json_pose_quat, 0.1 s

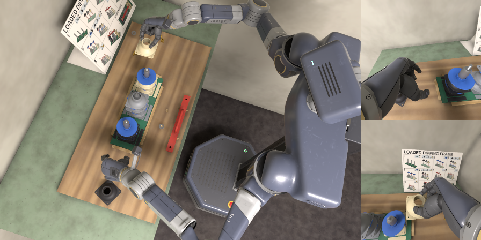R 622 -210 251, 19 46 -87, 93 -38 0, 19, tips 15 22 124, 15 67 126, 6 43 64, -10 41 57, -21 40 52. L 572 262 177, 11 -49 -86, -97 -24 1, 35, tips 15 -13 124, 15 -81 125, 6 -43 74, -10 -40 66, -22 -39 60. Base. Camera 378 457 1343, 1 -34 -94, -95 -30 10
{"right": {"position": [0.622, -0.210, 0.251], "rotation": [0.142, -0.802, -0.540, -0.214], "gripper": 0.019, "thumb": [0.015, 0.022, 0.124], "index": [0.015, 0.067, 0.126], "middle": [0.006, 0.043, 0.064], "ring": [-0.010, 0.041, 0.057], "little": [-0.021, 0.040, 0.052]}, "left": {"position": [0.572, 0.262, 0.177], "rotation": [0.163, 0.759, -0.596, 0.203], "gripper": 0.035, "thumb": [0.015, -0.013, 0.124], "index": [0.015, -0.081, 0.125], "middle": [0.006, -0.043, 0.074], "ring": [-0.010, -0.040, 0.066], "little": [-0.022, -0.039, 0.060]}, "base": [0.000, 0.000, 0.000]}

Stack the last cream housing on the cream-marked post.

{"right": {"position": [0.607, -0.168, 0.268], "rotation": [0.140, -0.806, -0.533, -0.215], "gripper": 0.004, "thumb": [0.017, 0.040, 0.120], "index": [0.018, 0.049, 0.121], "middle": [0.006, 0.044, 0.063], "ring": [-0.011, 0.042, 0.056]}, "left": {"position": [0.575, 0.306, 0.150], "rotation": [0.159, 0.754, -0.605, 0.203], "gripper": 0.034, "little": [-0.021, -0.039, 0.059]}}
